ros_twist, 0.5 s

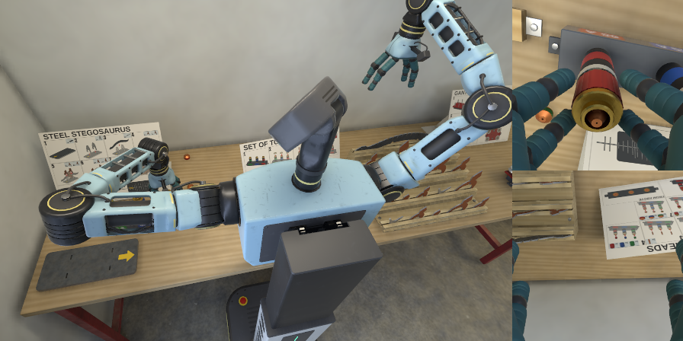R 328 -341 532, 0 0 -100, 0 100 0, 112, tips 19 -66 131, 19 66 131, -19 66 131, -19 -66 131. L 319 376 139, 0 0 -100, -20 98 0, 32, tips 18 24 131, 19 -24 131, -19 -24 131, -19 24 131. Base. Camera -313 217 922, 66 -17 -74, -20 -98 5

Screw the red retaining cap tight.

right_twist: {linear: {x: 0.000, y: 0.000, z: 0.000}, angular: {x: 0.00, y: 0.00, z: 0.00}}
right_gripper: {position: 0.112}
right_thumb: {thumb_x: 0.000, thumb_y: 0.000, thumb_z: 0.000}
right_index: {index_x: 0.000, index_y: 0.000, index_z: 0.000}
right_middle: {middle_x: 0.000, middle_y: 0.000, middle_z: 0.000}
right_ring: {ring_x: 0.000, ring_y: 0.000, ring_z: 0.000}
left_twist: {linear: {x: 0.001, y: -0.001, z: 0.000}, angular: {x: 0.00, y: 0.00, z: 0.85}}
left_gripper: {position: 0.032}
left_thumb: {thumb_x: 0.000, thumb_y: 0.000, thumb_z: 0.000}
left_index: {index_x: 0.000, index_y: 0.000, index_z: 0.000}
left_middle: {middle_x: 0.000, middle_y: 0.000, middle_z: 0.000}
left_ring: {ring_x: 0.000, ring_y: 0.000, ring_z: 0.000}
cmd_vel: {linear: {x: 0.000, y: 0.000}, angular: {z: 0.000}}
